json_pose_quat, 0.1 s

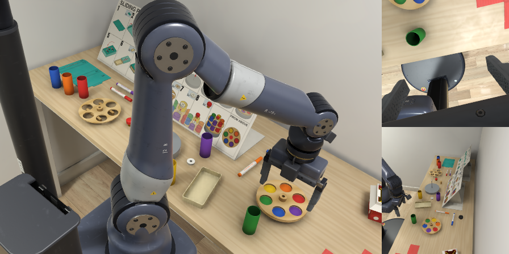R 324 -215 263, 0 0 -100, 0 -100 0, 110. Base. Camera -292 -357 907, 64 44 -63, 62 -78 7
{"arm": {"position": [0.324, -0.215, 0.263], "rotation": [0.001, -1.000, 0.000, 0.001], "gripper": 0.110}, "base": [0.000, 0.000, 0.000]}

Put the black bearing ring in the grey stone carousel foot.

{"arm": {"position": [0.324, -0.215, 0.262], "rotation": [0.000, -1.000, 0.000, 0.000]}, "base": [0.025, -0.034, -0.051]}
